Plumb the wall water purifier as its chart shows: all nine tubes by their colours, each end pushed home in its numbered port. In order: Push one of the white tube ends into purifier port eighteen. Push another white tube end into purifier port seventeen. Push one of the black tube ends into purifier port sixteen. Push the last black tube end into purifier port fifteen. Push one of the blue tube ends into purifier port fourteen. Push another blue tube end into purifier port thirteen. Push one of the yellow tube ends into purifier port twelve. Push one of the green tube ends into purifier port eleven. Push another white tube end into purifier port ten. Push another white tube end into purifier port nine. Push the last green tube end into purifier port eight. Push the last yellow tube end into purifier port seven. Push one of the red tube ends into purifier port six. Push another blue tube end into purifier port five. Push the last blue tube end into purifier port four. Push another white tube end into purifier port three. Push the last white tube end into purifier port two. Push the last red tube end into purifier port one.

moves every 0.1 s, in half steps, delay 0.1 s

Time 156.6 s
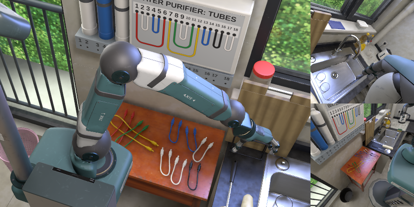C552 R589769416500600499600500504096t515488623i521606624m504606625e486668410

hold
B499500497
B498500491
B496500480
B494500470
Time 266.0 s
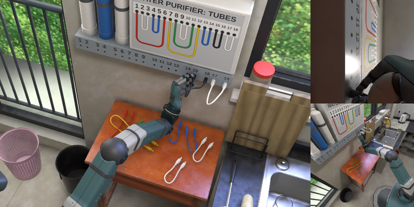C552 R553807527580470552459410512002t513535624i516558625m507545563e476803434

Rt500496500i499502500
Rt500494500i500503499
Rt501493500i500505499m500499505
Rt502496501i500504499m500500504
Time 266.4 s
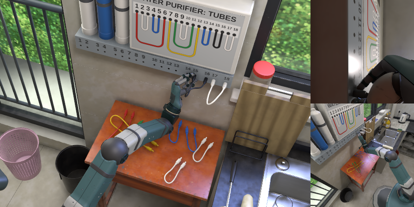C552 R554808528581471552460409512010t513529624i515564625m507545564e477804435

Ri500504500m500500505
R498500499t502499500i500501500m500501504
R489502492502498501500t501499500m500500502
R476508485502496501500t501498500i500500501m500498504
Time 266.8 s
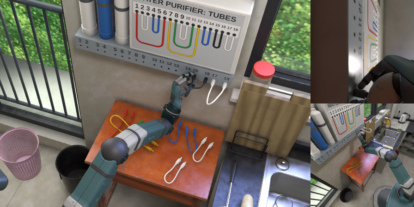C552 R553809528580471552460409512014t515527624i515568625m507545570e476803434

R464516475500496503500m500499504
R460528467498494506500
R469550461497486520500i500500499
R485568461496478535500
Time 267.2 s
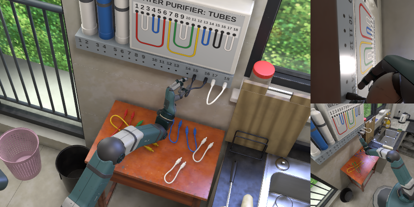C552 R546813523579475556463408511015t515526624i515568626m507544574e474799432

R499582459497472548500
R504590458498472556500t500501500i499500500
R506594459500474560500t500505499i500495499m500499499
R507594460501476561500t500501500i500499500m499499501
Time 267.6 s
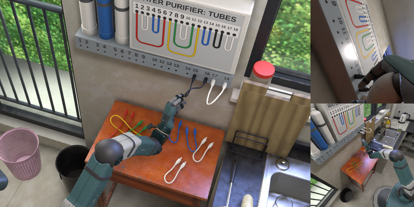C552 R545831515571502571494401508015t515526624i515568625m507544574e472795428

R507594460503480562500t500505499i501497499m499500500
R507594460506484562500t500498501i500503501m500500501
R507594460507488563500t500503500i500498500m500500499
R509594464509490564500t499498501i499501501m500500501
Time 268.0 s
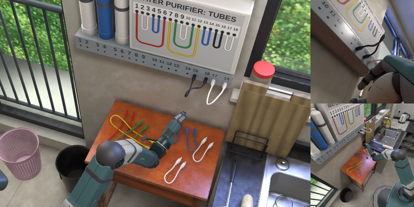C552 R545852508554526580536407506011t515529624i516566625m506543574e474794425

R512594471509494564500t500503499i500497499m500500499
R517596480509496564500t500498500i500501500m500500501
R522596494512498564500
R530596507512502564500t500499500
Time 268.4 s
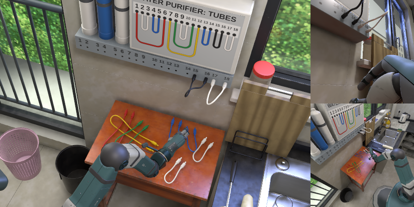C552 R547872503535540585573432502010t515529624i516565625m506543574e477796425

R539598525512504564500t500504499i500497499m500500499
R545596539511506561500t500499500i499501500m500501500
R547590548511506556500t500503500i500498500m500500499
R544578551508508549500t501507499i501494499m500500497
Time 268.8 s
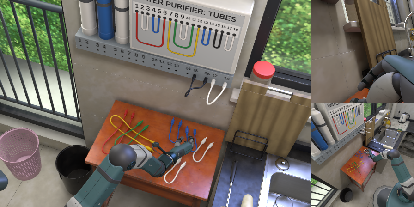C552 R554892510518542589595470495010t515530624i515565625m506544574e484805430

R539562545507508540500t501512497i502489497
R532550537506506532500t499496501i499502501m500500501
R525536524503506522500t499492502
R516524515501504516500t499491502
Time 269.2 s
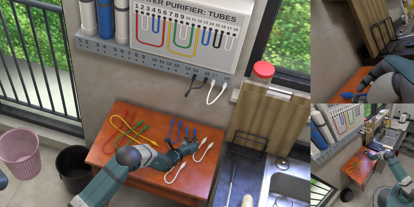C552 R561905519511541591599497490003t515534623i516561624m506543572e488816435

R511512506
hold
hold
R500498500500500500500
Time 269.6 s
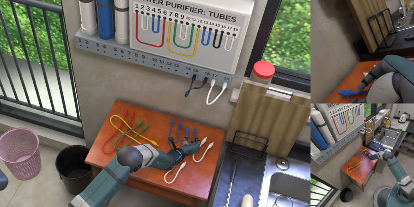C552 R563907520510541591599502488011t515528624i515565626m506543574e489819436

hold
R504500511
R511502521502500501500
R519506535500498500500
R523506543
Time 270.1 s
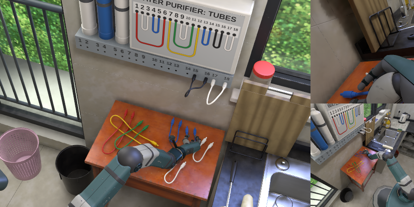C552 R564907523509541591599503489011t515528624i515565626m506543574e490821437

R520512543500498500500
R515518536500498500500
R508520526
R504520515
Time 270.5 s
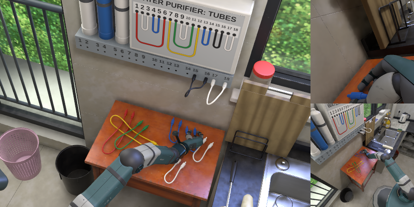C552 R568910531508541591600503490011t515528624i515565626m506543574e491829440

R501516508
R502514507500500500500
Rm500500501
R498512503
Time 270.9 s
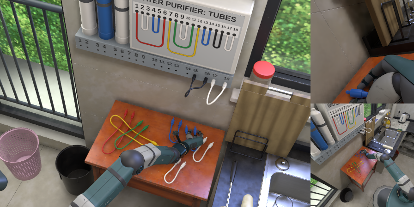C552 R569912533508541591600502491010t515528624i516564625m506543573e491832441

R498512503i499503500
hold
Rt500505500i500497500
Ri499498501
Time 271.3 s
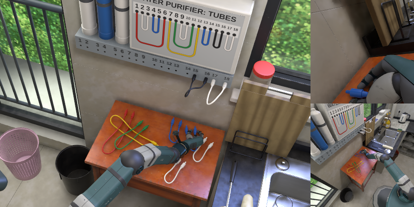C552 R569912533508541591600502491010t516529624i516564625m507543573e491833441

Rt499505500i499497501
Rt499505500i500495500
Rt499504500i500494500
Rt499505500
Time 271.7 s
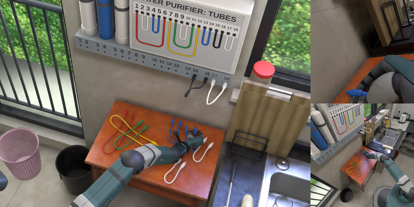C552 R569912533508540591600502491004t516534625i516561626m507543574e491833441

Rt500505498i501493498m500501500
Rt501512496i502486495m500501498
Rt501518494i503480493m500500497
Rt501519494m500500497
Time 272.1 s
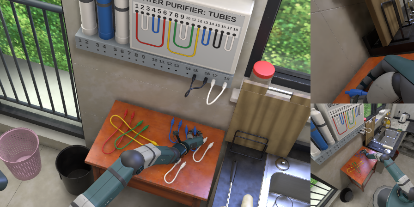C552 R569912533508541591600502491002t516535625i516559626m507544572e491833441

Rm500500497
Ri502481493m500500497
Rm500500497
R499504502
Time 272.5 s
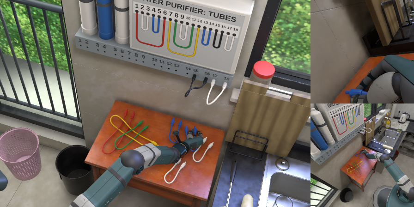C552 R569912533508540591600502491001t516535625i516559626m507544569e491833441

R497498500m500500497
R497488500500500503500
R497480500
R500476500t501513496i503486495m500500497
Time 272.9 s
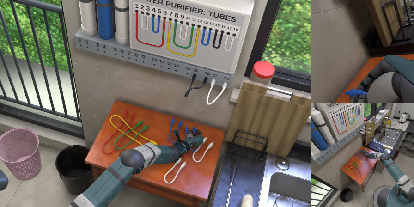C552 R568910533507540591600503491001t516535625i516559626m507544566e491832441

R500478500t500509497i502490497
hold
Rm500501499
hold
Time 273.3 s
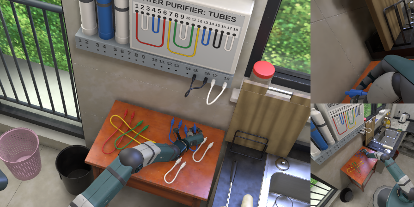C552 R568907533507540591600503491002t515534625i516559626m507544564e490829440

hold
R500498500
Rt501512497i501488496
R500498500t502513496i502487495
R500496497t502514496
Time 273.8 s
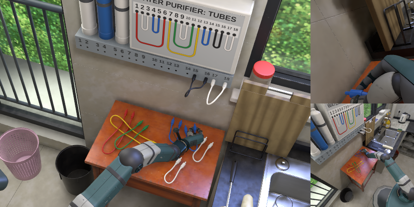C552 R568907533507540591600503491003t515534625i516559626m507545563e490828440

R496488495501500498500i502487496m500500499
R496482492501500496500t501514496
R492474487499498492500
R490464483497498488500
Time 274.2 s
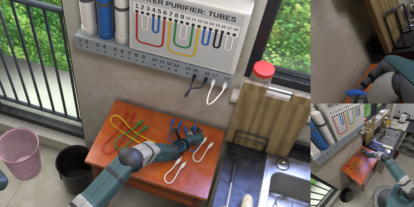C552 R568904532508540591600501491002t515535625i516559626m507545563e490826440

R484450478498496483500
R479440474497496478500
R476430469495494471500t502514496i503485495
R471420465494494465500t502517494i503482493
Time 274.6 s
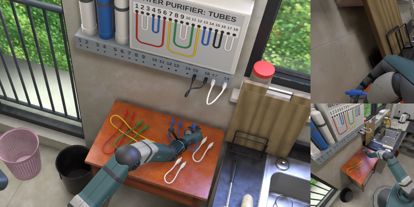C552 R565894527511541591599488494002t515535625i516559626m507545563e488818437

R466414462493494460500t502519493i503480492
R460410460491494453500t502522492i503478491
R456410459490494447500t503524491i505477490
R455412461491496443500t503526490i505475489
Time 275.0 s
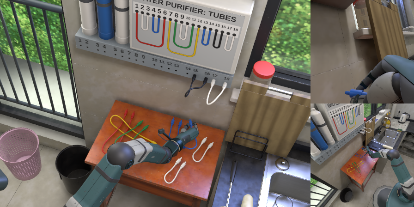C552 R558876518520542588591458499002t515535625i516558626m507545562e482804430

R454416465489498439500
R453418469488502436500
R452422474488504436500
R455424481490506434500
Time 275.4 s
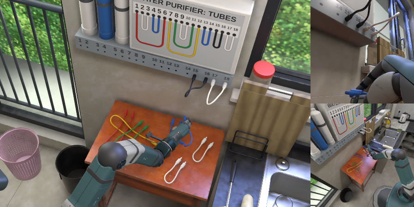C552 R549858511538538584565424505001t515535625i516558626m507545562e475794424

R458422489491510436500
R465422496492512434500
R472420507494514438500
R478420516496516439500
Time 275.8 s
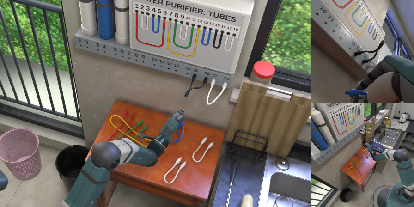C552 R542842508558522578526404508001t515535625i516558626m507545562e470789422

R483418525498518443500
R489422532499518449500
R495426539500518457500
R500432540501516463500t503523491i504478491
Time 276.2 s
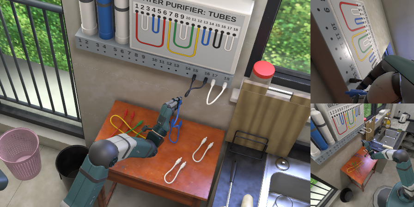C552 R540825513572499569489401510001t515535625i516558626m507545562e468789423

R504442541503514470500t502516495i503484495
R505452539503512477500t501514495i502486495
R506462535503508482500
R504472528501506488500t502515495
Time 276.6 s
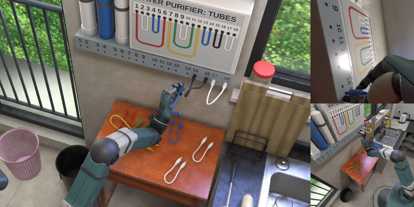C552 R542813521577484562471405511002t515535625i516559626m507545562e469792427

R503480522500504493500t502514496i502487496
R501488516501502496500
R500492510
R501496506
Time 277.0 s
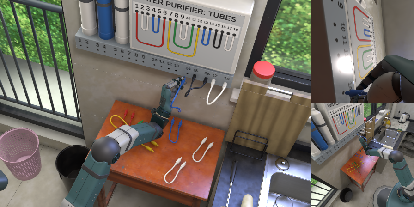C552 R543809525578479560466407511002t515535625i516559626m507545562e470794429

R500498503
hold
hold
hold
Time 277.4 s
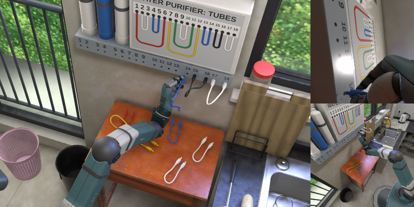C552 R543809525577479560466407511002t515535625i516559626m507545562e470795430

hold
hold
hold
hold
hold
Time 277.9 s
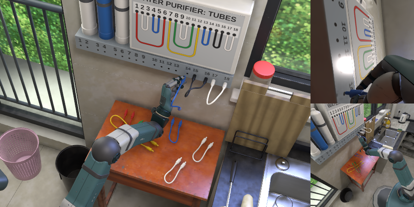C552 R543809525577479560466407511002t515535625i516559626m507545562e470794430

hold
R502498501502498501500
R504498505504498501500
R505498506504498501500
R504500505503498500500
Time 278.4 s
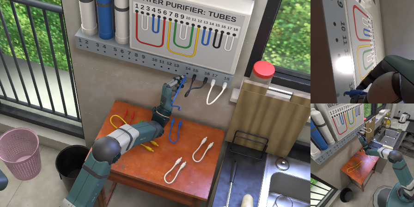C552 R543808526577478560466406509002t515535625i516559626m507545562e470795430

R502498501
hold
hold
hold
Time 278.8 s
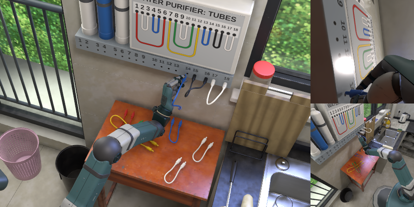C552 R544808526576478560466406508002t515535625i516559626m507545562e471796431

hold
hold
hold
hold
R502500507
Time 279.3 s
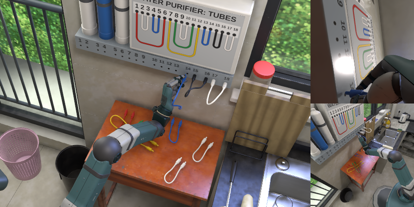C552 R544808526576478560466406508002t515535625i516559626m507545562e471796431

R503500512
R505500514
R503500512
R505502516t502516495i503484494
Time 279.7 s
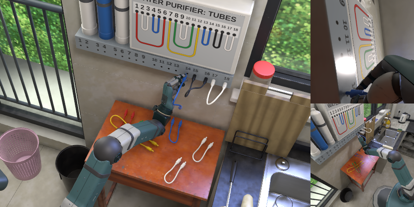C552 R544808527576477560466406508002t514535625i516559626m507545562e471797431

R504504518t503518494i503481493
R504502511t502511496i502489496
Rt502507498i501494498
hold
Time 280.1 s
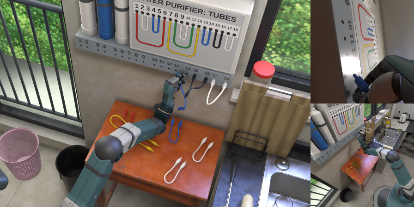C552 R545808530576478561466406508000t514542623i517551624m507545562e472798433

Ri501493497
hold
hold
R497502500t501505498i501495498m500500501
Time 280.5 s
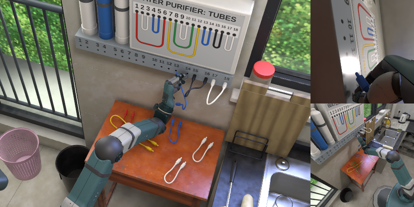C552 R545808530576478561466406508000t515541623i517552624m507545562e472798433

R494502501502498501500t501497500i500504500m500500502
Rt501489501i499512501m500497507
R498500499500502497500t500489501m499499510
R501498496499508492500t500490501i499510501
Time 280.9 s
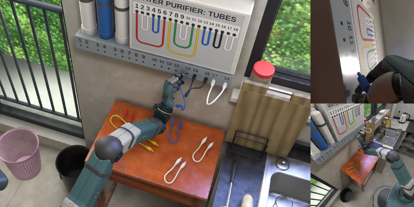C552 R544808530576478561466406507000t515538624i517556624m507544565e472798433

R502496494498512489500i499505500m500501505
R503496492498516486500t500497500m500500502
R503498492498516486500t500499500
R502498494498514486500
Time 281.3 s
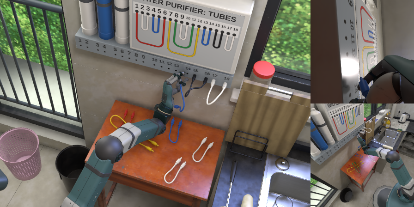C552 R545808529578473556460409511011t515528625i515565625m506544574e472799433

R502498497498512489500
R502498497
hold
hold
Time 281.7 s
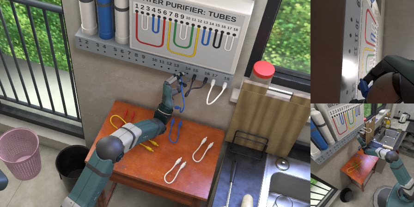C552 R545807528580467550455412516012t515528625i515565625m506544574e473800434

hold
hold
hold
hold
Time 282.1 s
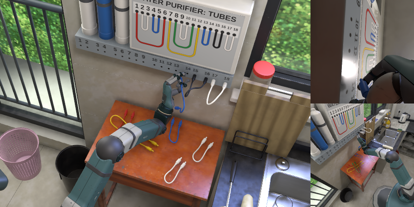C552 R545807528580467550455412516012t515528625i515565625m506544574e473800434

Rt500506500i500497501
hold
Rt500506500i500495500
Rt500505500i501493500
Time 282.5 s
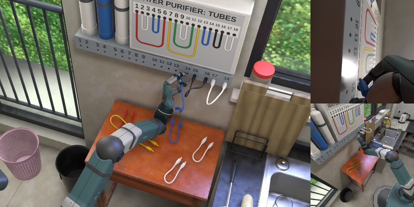C552 R545807528580467550455412516007t515531625i515564626m506544574e473800434

Rt500505500i501493500
Rt500505500i501494500
Rt500500499i501493499
Rt500499500i501493499
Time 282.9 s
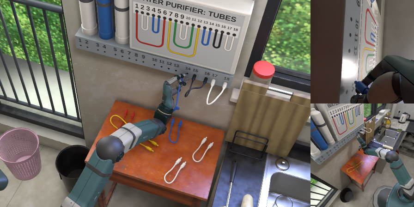C552 R545807528580467550455412516000t516537625i516557626m506544574e473800434

hold
Ri500495499
Rt500502500i500499500
Rt500507498i500496498m500500499
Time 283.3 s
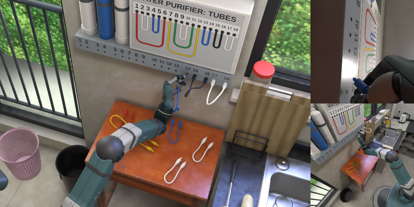C552 R545807528580467550455412516000t516535625i517550625m506544574e473800434

Rt500511497i501491497m500500497
Rt501513496i502489496
Rm500500497
Rt501511497i502492497m500500497
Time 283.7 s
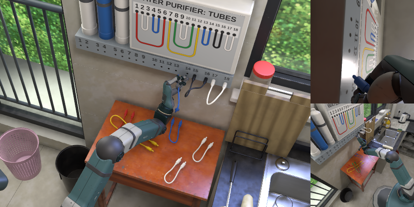C552 R545807528580467550455412516000t515538624i517547624m506544572e473800434

Rt501509498i501494498m500500497
Rt500507498i500496498m500500497
Ri500495498m500500497
hold
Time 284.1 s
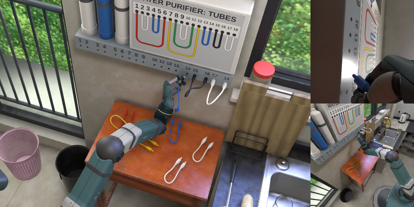C552 R545807528580467550455412516000t515538625i518548625m506544568e473800434

Rt501508498
hold
R498502496m500500501
R492506487498498503500
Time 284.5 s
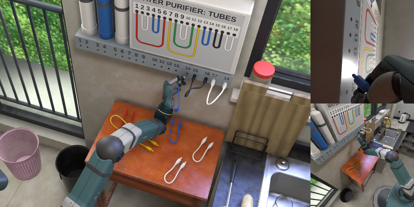C552 R545807528580467550455412516000t515537625i517547624m506544566e473800434

R484514475497496508500
R476522459494498508500
R473534452490500510500
R477550450484498518500t501510497i501494498
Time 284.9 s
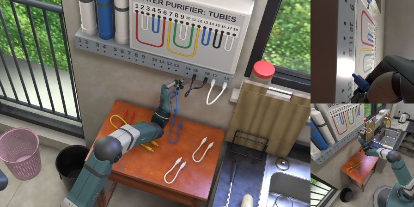C552 R542810523581472552458411517000t515537625i517547624m506544567e471796431

R487562458478496526500t501511497i501493497m500501499
R500566470477494530500t501512497i501492497m500501498
R509566482479494534500t501510497i501493497m500501497
R517568488479494537500t501510497i502491497
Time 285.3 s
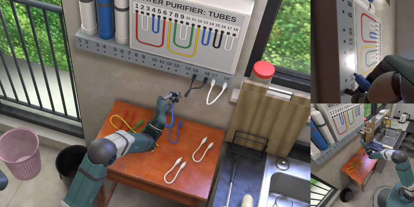C552 R539822515582492556472408528000t515539625i517549625m506544566e467789425

R517566490479496537500
R519568495478496536500t501508498i501494498
R522568501479498534500t501509497i500493497m500500501
R527568508479500534500t501510497i500491497
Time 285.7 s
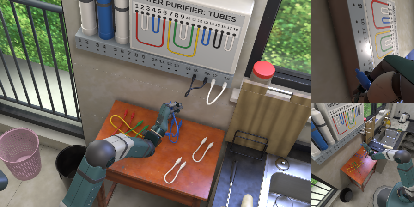C552 R542838513578521558494409540000t515539625i518548625m506545564e466787421

R530568513476500535500t501511496i501490496m501500500
R532566517477500533500t501512496i502488495m500500499
R531562519477502530500t502513496i502488495
R527554518481502525500m500500499
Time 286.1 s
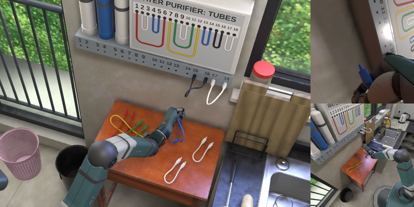C552 R548853515570547554515417553000t514538625i517547624m507545564e468789422

R521542516484502521500i501490496m500500499
R514530511489500514500
R510520507493500510500t503513496i497493497
R505508504
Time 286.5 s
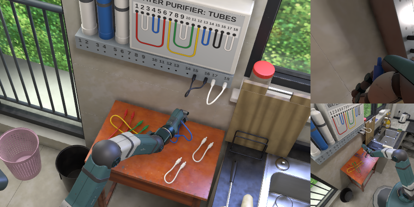C552 R552863518562563547527426562000t512539625i521545624m506545563e471791424

Ri500491496
hold
hold
hold
